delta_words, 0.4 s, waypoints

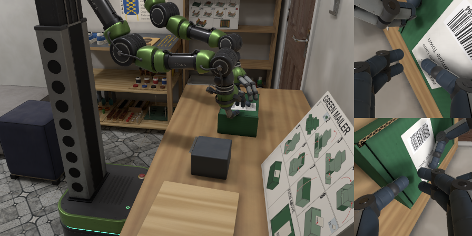R 219 472 1038, 47 65 60, 39 -76 53, 13, tips 0 -15 145, 12 15 147, -12 15 147. L 274 467 1094, 37 60 -71, -20 80 57, 25, tips 0 21 145, 12 -21 147, -12 -21 146. Base. Camera 1378, -1 44 90, 100 1 0

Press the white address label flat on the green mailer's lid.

R down 9 tipaway 0 open 23t500478503i500500500m500500500 L left 37 down 8 away 9 tipaway 1 cw 1 tipleft 3 open 10t500510503i500500500m500500500
